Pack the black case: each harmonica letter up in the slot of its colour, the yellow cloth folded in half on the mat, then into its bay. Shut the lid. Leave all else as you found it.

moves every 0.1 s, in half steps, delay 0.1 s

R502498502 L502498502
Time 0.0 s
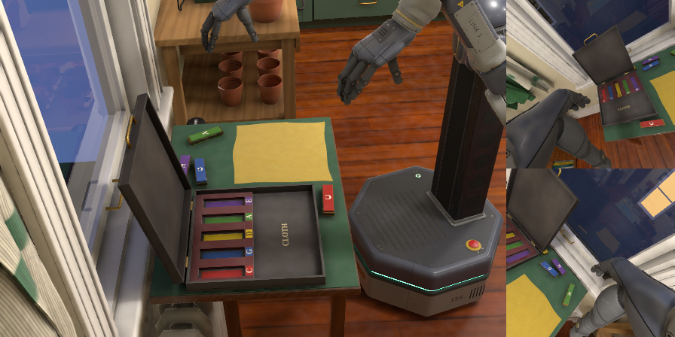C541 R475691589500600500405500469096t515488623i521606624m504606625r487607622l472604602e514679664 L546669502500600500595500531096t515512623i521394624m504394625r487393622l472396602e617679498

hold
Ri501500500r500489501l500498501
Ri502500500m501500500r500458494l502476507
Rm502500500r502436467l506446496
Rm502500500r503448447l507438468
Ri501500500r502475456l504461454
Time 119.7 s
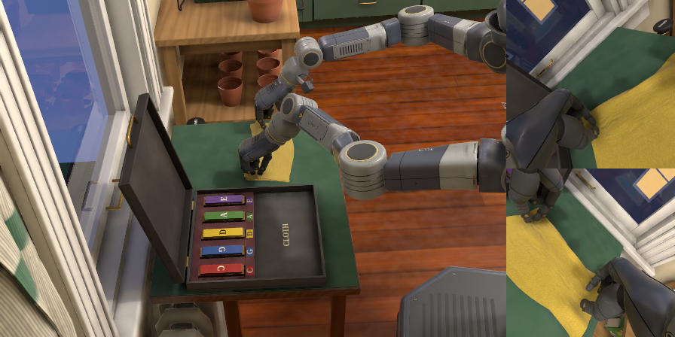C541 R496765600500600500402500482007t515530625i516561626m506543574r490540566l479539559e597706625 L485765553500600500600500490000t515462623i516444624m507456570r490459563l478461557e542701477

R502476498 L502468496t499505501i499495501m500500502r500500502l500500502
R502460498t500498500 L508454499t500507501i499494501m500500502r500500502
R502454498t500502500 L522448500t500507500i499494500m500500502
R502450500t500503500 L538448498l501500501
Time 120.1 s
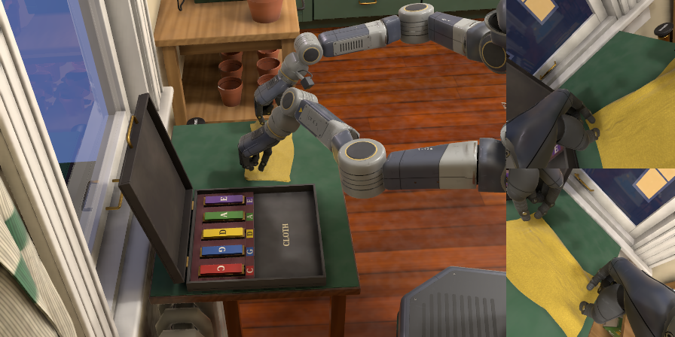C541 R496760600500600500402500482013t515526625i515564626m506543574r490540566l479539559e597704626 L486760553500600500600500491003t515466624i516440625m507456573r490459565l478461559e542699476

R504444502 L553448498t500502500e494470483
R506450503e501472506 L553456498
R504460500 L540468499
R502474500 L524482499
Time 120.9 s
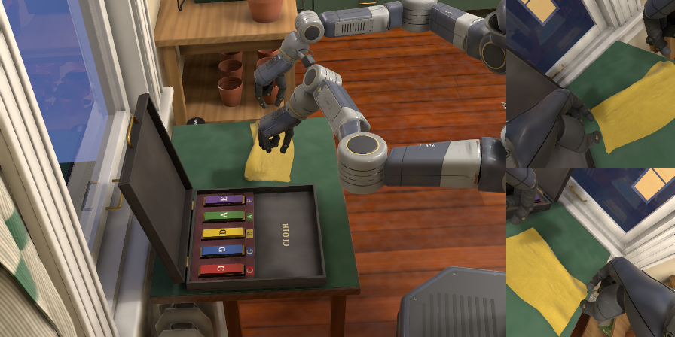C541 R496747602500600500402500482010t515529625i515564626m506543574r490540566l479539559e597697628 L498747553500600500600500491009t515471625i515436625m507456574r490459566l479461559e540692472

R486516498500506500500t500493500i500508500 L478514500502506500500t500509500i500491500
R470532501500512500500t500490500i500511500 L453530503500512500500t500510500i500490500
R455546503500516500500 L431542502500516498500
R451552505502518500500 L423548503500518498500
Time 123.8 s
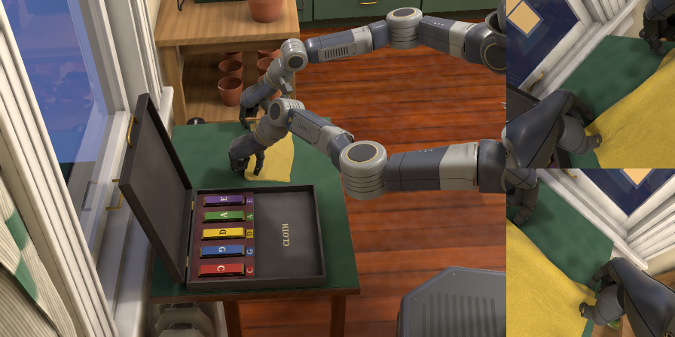C541 R485765603500600500400500497019t515524624i515572626m506543574r490540566l479539559e588705619 L480765554501600500597499475015t515475625i515433625m507456574r490459566l479461559e542702478

R510504499t500504500i500493499 Lt500494499i500504500
R508504499t500504500i501492499 L504502496t500494499i500505500
R508506499i501492499 L506502497i500505500
R510506499t500504500 L507502495t500496500i500505500
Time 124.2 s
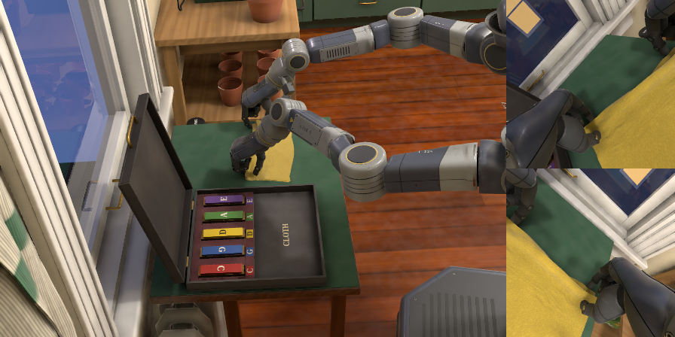C541 R486765603500600500400500497012t515528624i515567626m506543574r490540566l479539559e589705620 L481765554501600500597499475007t515469624i515437625m507456574r490459566l479461559e542702477

R508506499t500503500i500495500 L506502497t500497500i501505500
R508506499t500503500 L506502497t500497500i501506500
R508506499t501503500i501495500 L508502497t500496500i501507500
R510506499t500504500i501493499 L508504497t500496500i501508499
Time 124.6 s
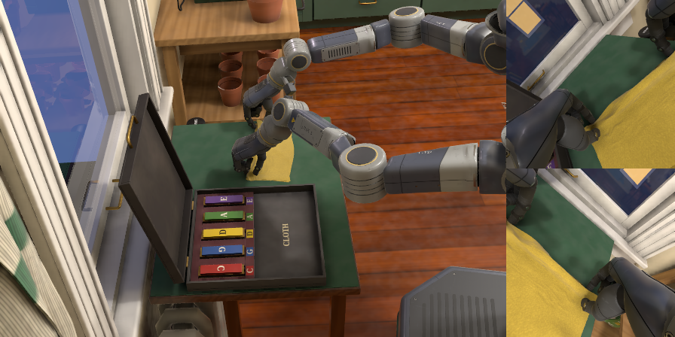C541 R487765603500600500400500497005t515533624i515562626m506543574r490540566l479539559e590705621 L482765554500600500597500475001t515465624i516441626m507456574r490459566l479461559e542702476

R510508499t500504500i501492499 L509504495t500496500i501510498
R510508499t500504500i501491499 L509504495t500496500i502510497
R512508499t500504500i501491499 L508502497t499496500i501508498
Rt500504500i501490498 Lt500496500i501503499
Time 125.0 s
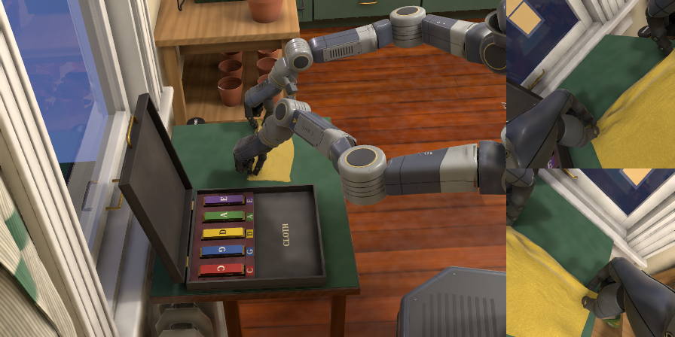C541 R488765603500600500400500497001t515536624i515560627m506543574r490540566l479539559e590705622 L483765553500600500597500475000t515461624i516447626m507456574r490459566l479461559e542702475

Rt500504500i502489498 L504504498t500494500i500501500
Rt500505500i502489498 Lt500494500
Rt500506500 Lt500494499
Rt500504499i501493498 Lt500495498i501506498
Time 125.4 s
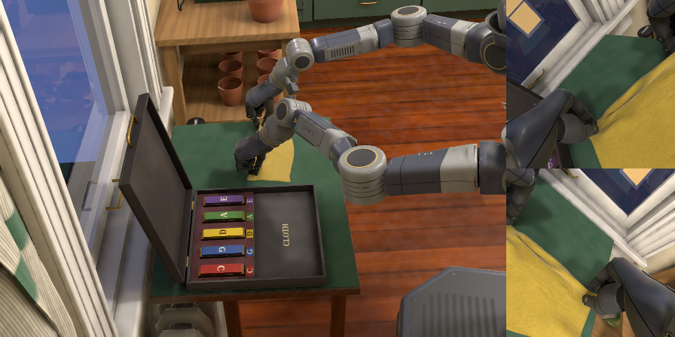C541 R489765603500600500400500497000t515539625i516556627m506543574r490540566l479539559e591705622 L483765553500600500597500475000t515458625i516447626m507456574r490459566l479461559e542702475

Rt501509497i502489497m500500499r500501499l500500499 Lt501488496i502514495m500500498r500500498l500500498
R504506500t501514494i502483494m500500497r500500497l500500497 L502500498t501483494i503519493m500500497r500500497
R504484500t502518493i503481492l501500497 L502478498t501482494m500500497l501500497
R502458500i503481493m500500497r500500497 L502454498m500500497r500500497
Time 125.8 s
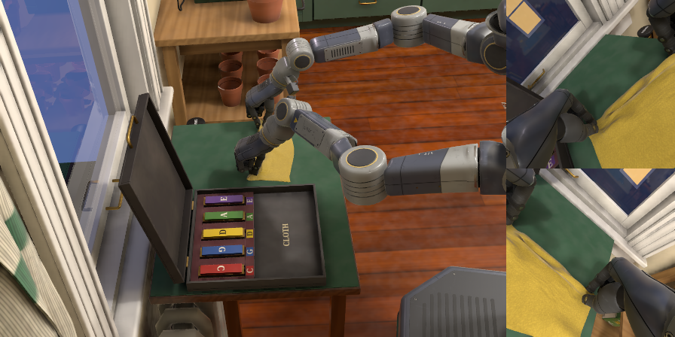C541 R489765603500600500400500497000t515539625i516554626m506543573r490540565l479539558e591705622 L483765553500600500597500475000t515457625i517448626m507456572r490459564l479461558e542702475

R502442498t502517494m500500497r500500497l501501497 L502442498m500500497r500500497l501499498
R504446496m500500497 L504446496i500517493m500500497l500500498
R502466498m500500497r500500497 L502466496m500500497r500500497l500500498
Rm500500497r500500497l500500498 Lm500500497l500500498
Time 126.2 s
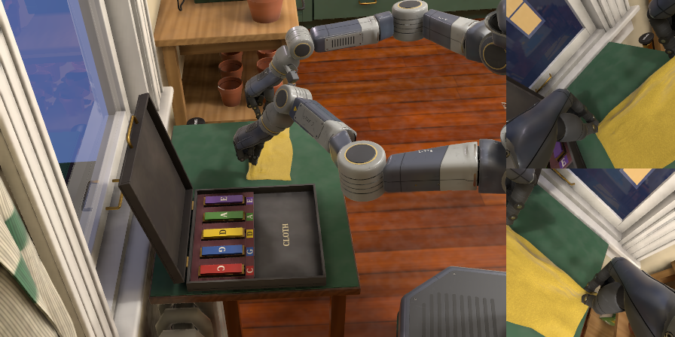C541 R489755603501600500400501497000t516539625i520553626m506543569r491540561l479540555e591700623 L483754553500600500597500475000t514457625i519449626m507456569r490459561l479460555e541698473

Rm500500497l500500498 Lt502500499i499500500r500499499l500499499
Rm500500497r499501497l500500498 Li499500500m500500503r500499502l500500502
Rm500500497l500501498 Lt502498499m500500505r500500504l500500504
Rm500501498 Lt501495498i500504498m500500505r500501504l500501504
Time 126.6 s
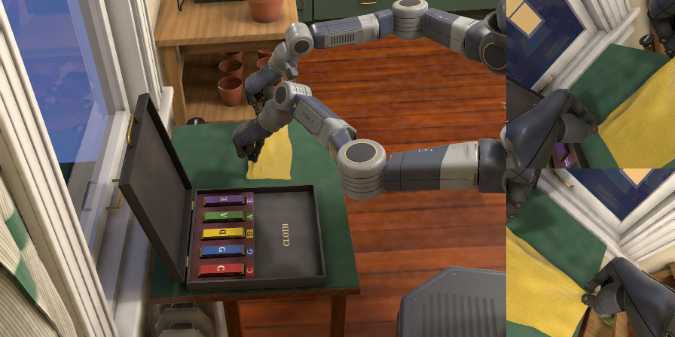C541 R489754603501600500400501497000t516539625i520553626m507544565r490540558l479540553e591700623 L483753553501600500597499475000t514459625i517448626m507456567r490459560l479460554e541697473

Rr500501499 Lt501494498i500505498l500500502
Rm500501499l500501499 Lt502493498i501506498
Rr500502499 Lt501494498m500500499r499499499l500500499
Lm500500498r499499498l500500498
Li501505498m500500497
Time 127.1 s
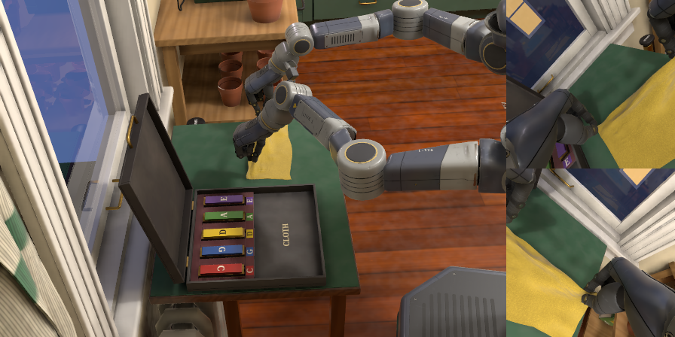C541 R489754603501600500400501497000t516539625i520553626m506545563r490542556l478542551e591700623 L483753553501600500597499475000t514459625i517448626m507456571r490459562l478461557e541697473

Lr500500498l501499498
hold
Lt502495498i501504499
R502502498 L500502500t501502500i500498501m500500501r500500501l500500501
R502508498 L500506500t501516501i499484502m500500504r500500502
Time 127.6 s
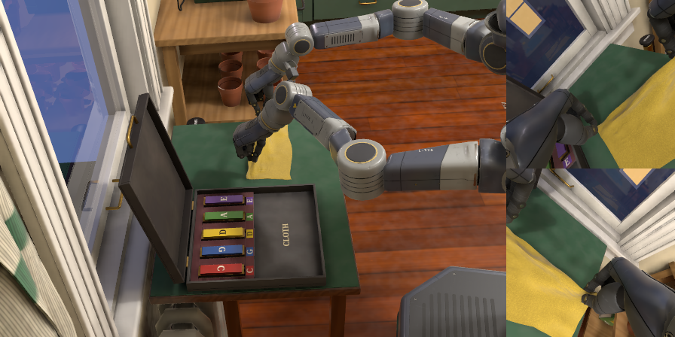C541 R489754603501600500400501497000t516539625i520553626m506545563r490543556l478542550e591700623 L483753553501600500597499475000t514458624i517447626m507456568r490459561l479460555e541697473

R502512498e498498498 L500508502t500526500i498475500m499500505r500502503l500500502
R502510496e498498498 L500508502t500524500i498477499m499500505r500501503
R500508498 L500508500t500515499i499485497r500500502l500500502
R502510498 L500508500m500500501r500500502
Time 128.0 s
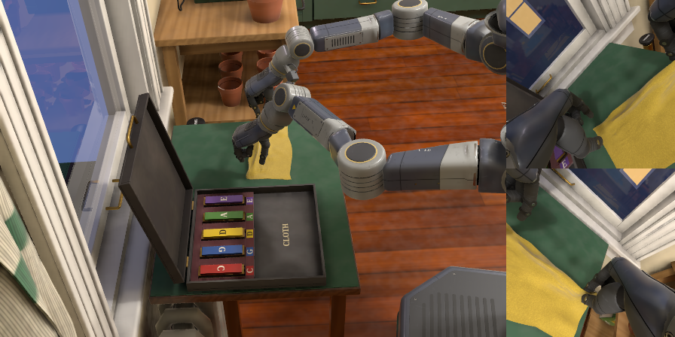C541 R489756603501600500400501497000t516539625i520553626m506545563r490543556l478542550e591700623 L483755554501600500597499475027t514482625i515425627m506457574r490460564l478460557e541698474

R502510498 L500508502r500500502
R502512498 L500508502l500501501
R502512498 L498506500t501500500i500501500
R502510496 L498506500t501499500
